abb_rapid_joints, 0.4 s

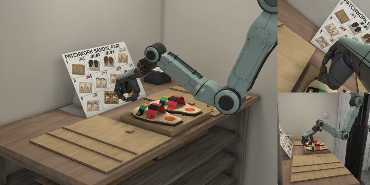R joints 26 14 107 -7 -82 10, 599 -260 93, 4 -3 -100, 80 -60 5, 0, tips 22 42 128, 25 67 131, 8 54 76, -13 51 68. Torso joints 684. Base. Camera 491 1506 673, 3 -96 -29, -100 -3 1
MoveAbsJ [26.0,13.8,107.3,-6.9,-82.0,9.5], vmax, fine, tool0;
g_MoveTo 0.0;
Set_thumb [22.4,41.6,128.3];
Set_index [25.1,67.0,130.9];
Set_middle [8.4,53.7,76.4];
Set_ring [-13.3,51.0,67.8];
Set_torso [684.4];
Set_base [0.0,0.0,0.0];

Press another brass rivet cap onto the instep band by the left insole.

MoveAbsJ [33.6,5.3,122.9,-2.1,-89.3,2.6], vmax, fine, tool0;
g_MoveTo 0.1;
Set_thumb [23.4,53.7,122.3];
Set_index [26.6,55.9,124.8];
Set_middle [8.4,54.0,76.4];
Set_ring [-13.3,52.2,67.8];
